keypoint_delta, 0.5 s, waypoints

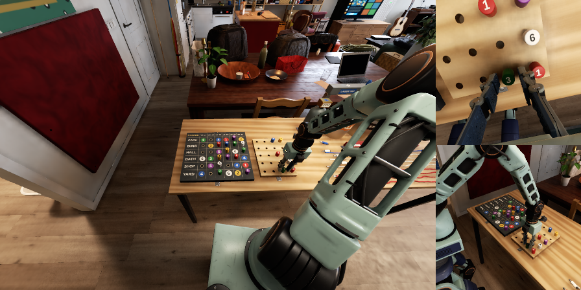R 360 679 408, 0 100 0, 100 0 3, 36. Base. Camera 1535, 0 77 64, 100 0 0

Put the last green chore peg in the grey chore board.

R500504500524500501476500499 B500500500
